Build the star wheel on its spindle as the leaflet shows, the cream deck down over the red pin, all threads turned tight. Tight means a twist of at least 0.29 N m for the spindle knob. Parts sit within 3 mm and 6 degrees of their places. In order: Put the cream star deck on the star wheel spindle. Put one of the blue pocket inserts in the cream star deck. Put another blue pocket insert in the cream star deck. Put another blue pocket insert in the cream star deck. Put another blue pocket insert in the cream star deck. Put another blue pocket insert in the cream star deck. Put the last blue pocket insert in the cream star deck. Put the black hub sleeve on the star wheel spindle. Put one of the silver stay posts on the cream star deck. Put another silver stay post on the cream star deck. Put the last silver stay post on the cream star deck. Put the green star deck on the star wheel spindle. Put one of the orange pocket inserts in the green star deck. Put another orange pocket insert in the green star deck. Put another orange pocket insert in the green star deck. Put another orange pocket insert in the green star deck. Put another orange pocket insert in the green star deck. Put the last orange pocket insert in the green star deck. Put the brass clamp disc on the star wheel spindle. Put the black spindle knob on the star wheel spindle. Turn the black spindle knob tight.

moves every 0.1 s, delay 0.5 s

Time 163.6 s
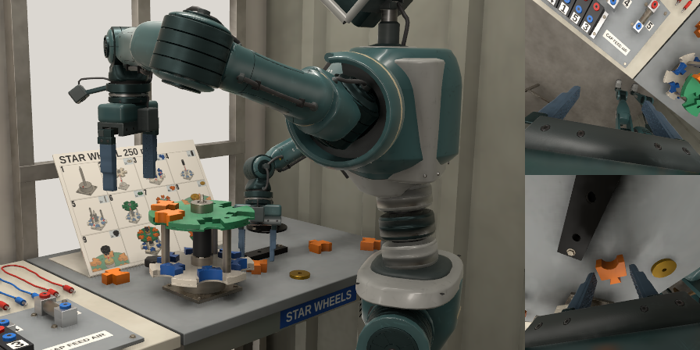C511 R497627653499596471600500495059e557543700 L445557534500600500536500593110e477503465

hold
hold
hold
hold
R500493500
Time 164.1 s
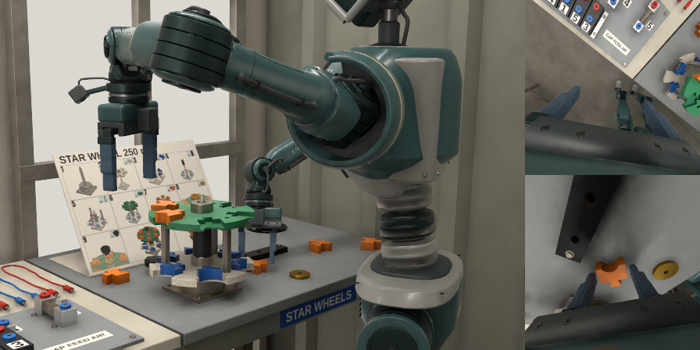C511 R497628652499596471600500495053e557543700 L445557533500600500536500593110e477503465

R499483500
R498467500
R497453499500499500500
R495441498
R493435497500498500500
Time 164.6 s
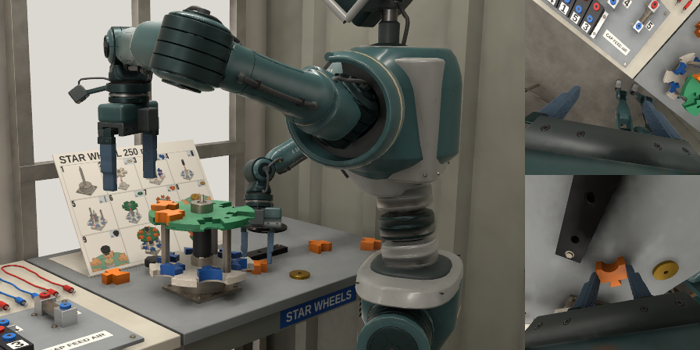C511 R497627652499596471600500495047e557543700 L445557533500600500536500593110e477503465

R490433496500497500500e495477502
R486437494500496500500e487478500
R475447490500494499500e471482496
R463461485500490499500
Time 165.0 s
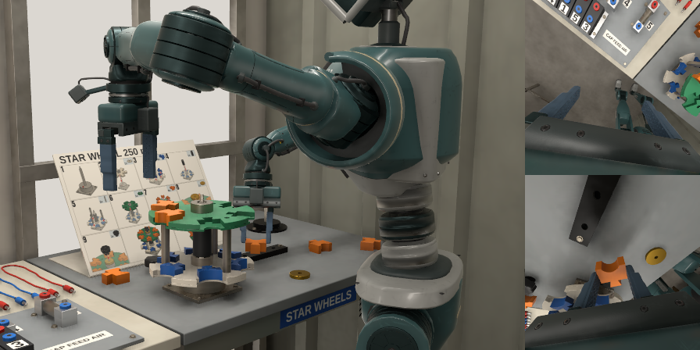C511 R496612652499596471600500496047e559538701 L445557533500600500536500593110e477503465

R451479480500487500500
R444492477500486501500
R449504479500488500500
R460511483500490500500
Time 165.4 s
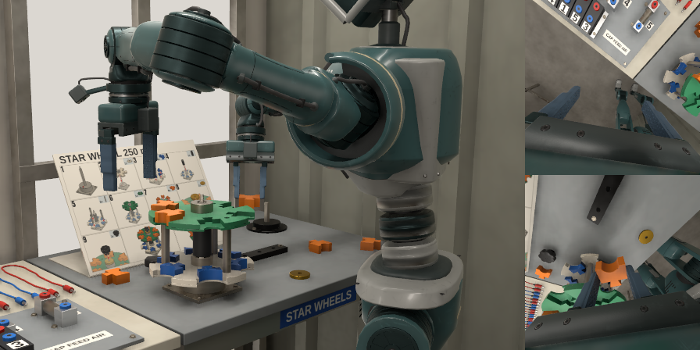C511 R489583650500596471600500502047e554528702 L445557533500600500536500593110e477503465

R476514490500494501500
R488513496500497501500
R496508500
hold
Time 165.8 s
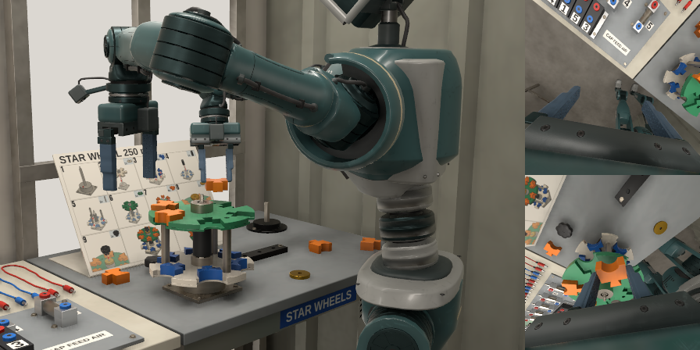C511 R468578641507596471598499520047e530526692 L445557533500600500536500593110e477503465

hold
hold
R501500501499500503500
R501501501498500509500
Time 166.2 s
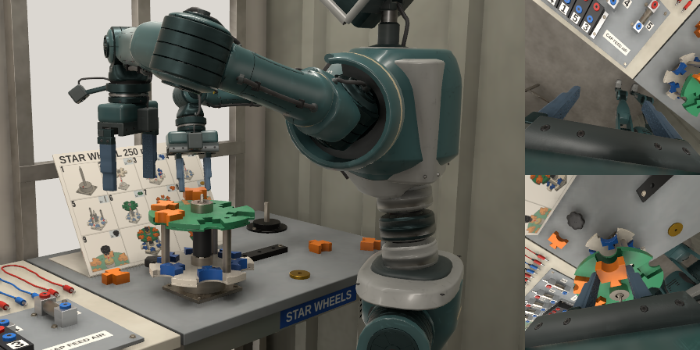C511 R462582638508596472596500526047e524528688 L445557534500600500536500593110e477503465

R501502501498500510500
R500504501
R500504501
R500503500500500499500
R501502500501500496500
